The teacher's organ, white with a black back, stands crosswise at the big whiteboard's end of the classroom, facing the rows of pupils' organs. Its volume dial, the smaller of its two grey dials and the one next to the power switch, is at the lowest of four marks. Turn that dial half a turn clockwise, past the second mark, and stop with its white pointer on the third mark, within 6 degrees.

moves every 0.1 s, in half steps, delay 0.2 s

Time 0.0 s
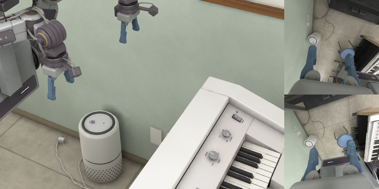C540 R439706504500600500451500413072e378660493 L486708577500600500451500413072e428659575

hold
B500501497
B499505490
B499510480
B499515469
B498519459
B498523451
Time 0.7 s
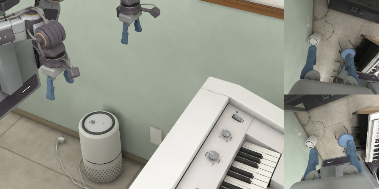C540 R438706503500600500448500415072e378660495 L488708575500600500448500415072e430659575

B498527443
B498531436
B497534431
B497536427
B498537423
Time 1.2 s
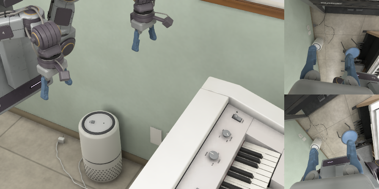C540 R435706503500600500429500429072e374660509 L501708561500600500429500430072e444659574

B498537421
B498538421
B498538422
B498536424
B498534427
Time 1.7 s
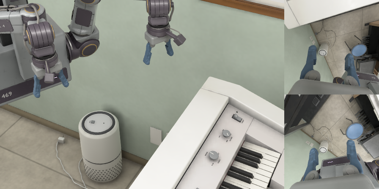C540 R431706504500600500411500453072e375660528 L511708539500600500411500454072e461659569

B498532432
B497530438
B497526446
B498522454
B499517463
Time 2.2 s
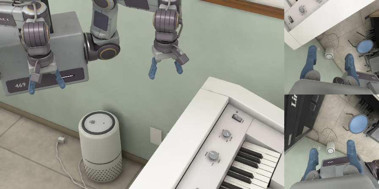C540 R428706505500600500403500477072e379660542 L514708520500600500403500477072e473659561

B499513472
B499508483
B499504493
hold
hold
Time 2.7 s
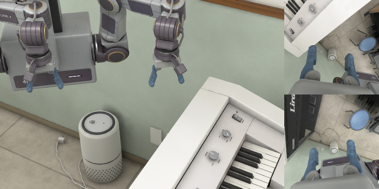C540 R427706505500600500401500486072e382660547 L514708512500600500401500486072e477659557

hold
hold
L520510502502488500500
L540520504506474503500
L566532507508462503500
L584540509510456505500
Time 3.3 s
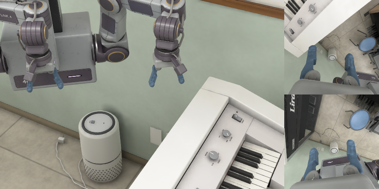C540 R427706505500600500401500486072e382660547 L516709513500600501401500483072e479660557

L594548510510454505500
L597554510510452505500
L595558512512452503500
L595560512512450503500
L593562512512450503500
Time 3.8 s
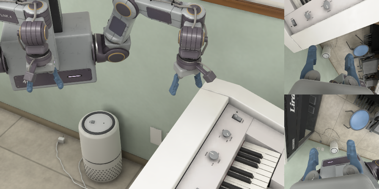C540 R427706506500600500401500486072e382660547 L531717514495600506410498457072e491663554

L592564509510450503500
L589570511510452503500
L585574511510452501500
L579580512510450501500
L573586509510450503500
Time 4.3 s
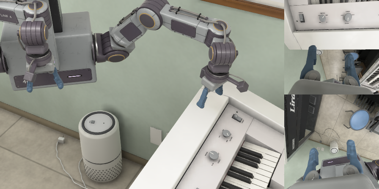C540 R427706505500600500401500486072e382660547 L551731516488599512432501427072e511675552

L563592510510450503500
L555596510510450503500
L539594510510452503500
L525588509510452503500
L511572507510458503500
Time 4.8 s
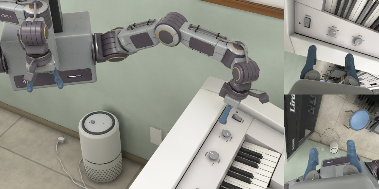C540 R427706505500600500401500486072e382660547 L564748518481597514461505408072e523690551

L504556504508464501500
L502534502504476500500
hold
L500506500
hold
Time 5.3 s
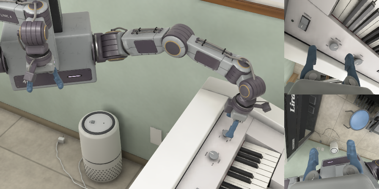C540 R427706506500600500401500486072e382660547 L566761520475596514485510402072e525696550

hold
hold
L498512496500500500468
L494522495
L490532495
L490534497
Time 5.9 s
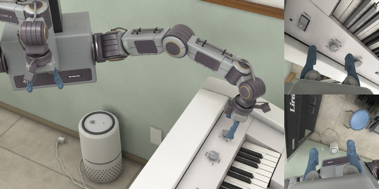C540 R427706506500600500401500486072e382660547 L566762519475596513487510401072e525696550

L492532499
L494524499
L496516500
hold
hold
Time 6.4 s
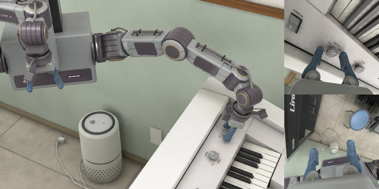C540 R427706506500600500401500486072e382660547 L565768519475596513487510401040e525698548

L500500500500500498460
hold
hold
hold
hold
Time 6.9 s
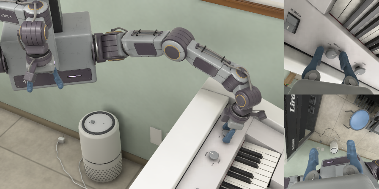C540 R427706505500600500401500486072e382660547 L564769519476596514487511401034e525698548

hold
hold
hold
hold
hold
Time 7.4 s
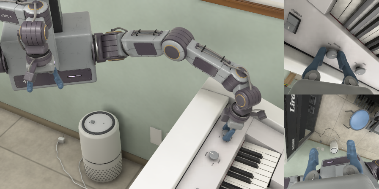C540 R427706506500600500401500486072e382660547 L564769519476596514487511401027e525698548

L500500498496522504500
L500500498489544507500
L500500498481574512500
L500500498475596513500
L500500498472612517500
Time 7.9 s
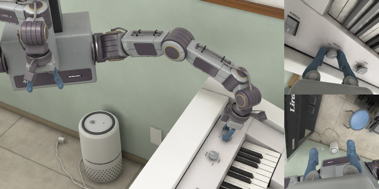C540 R427706506500600500401500486072e382660547 L564769519476596514478508403027e525698548

L500500498470618517500
L500500498470620517500
L500500498468620517500e517538510
L500500498468622517500
L500500498468622517500
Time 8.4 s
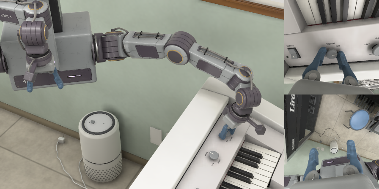C540 R427706506500600500401500486072e382660547 L564769519476596514414486451027e528704549

L500500498468622517500
L500502498470620517500
L500502498470620517500
L500502498470622519500
L500502498468622519500
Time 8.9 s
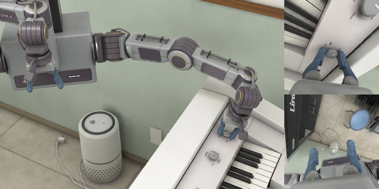C540 R427706506500600500401500486072e382660547 L564769519476596514407473526027e530709551

L500502498468622519500
L500502498468620517500
L500502498470616517500
L500502498475600513500
L500502498479578512500
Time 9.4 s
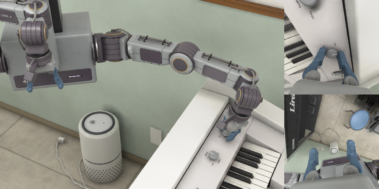C540 R427706506500600500401500486072e382660547 L564769519476596514463477590027e531714552

L500502498487548507500
hold
L500502498496510502500
hold
hold
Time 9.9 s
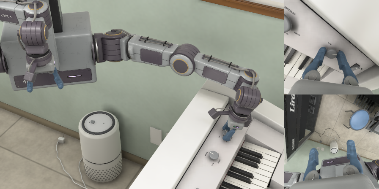C540 R427706506500600500401500486072e382660547 L564769519476596514513489599027e531716552

hold
L500502498500500500513
hold
hold
hold
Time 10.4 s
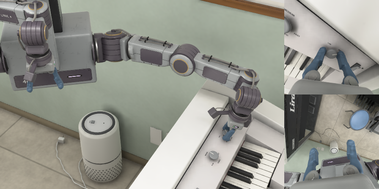C540 R427706506500600500401500486072e382660547 L564769519476596514515489598030e531716552

hold
hold
L502492500500500500514
L504480498
L509456495496500496528
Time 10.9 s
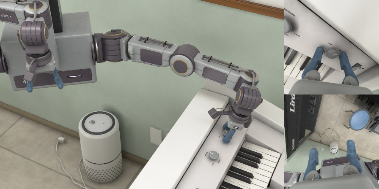C540 R427706505500600500401500486072e382660547 L564769519476596514515489598044e531716552

L513428493493500489500
L511418493491500485500
L506424497492500483500e495452508
L502438500492500483500e493454505
L498448502491500485500e491452505
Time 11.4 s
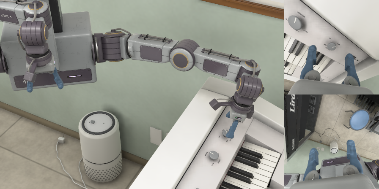C540 R427706505500600500401500486072e382660547 L566758518481598511514492599072e531712553

L494454499491502485500e480436496
L490458499491502487500e454406477
L494450503490500483500e426388458
L501446508488498481500e420400456
L507454511490496483500
